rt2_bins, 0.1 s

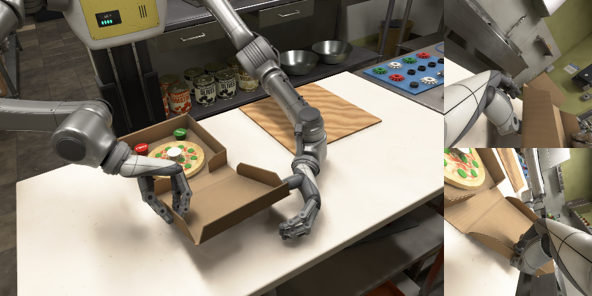R 727 -110 82, 51 4 -86, 0 100 4, 1, tips 16 35 134, 24 51 134, 7 52 135, -11 53 132. L 811 68 52, 6 -99 -14, -100 -6 5, 61, tips 12 -12 134, 25 -89 136, 7 -89 135, -11 -90 132. Base. Camera 1192 -209 579, -73 34 -60, 47 88 -8

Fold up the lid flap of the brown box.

0 128 128 128 128 128 128 255 128 128 128 128 129 128 128 129 128 128 129 128 128 128 128 128 128 128 105 128 128 128 128 128 128 128 128 128 128 128 128 128 128 128
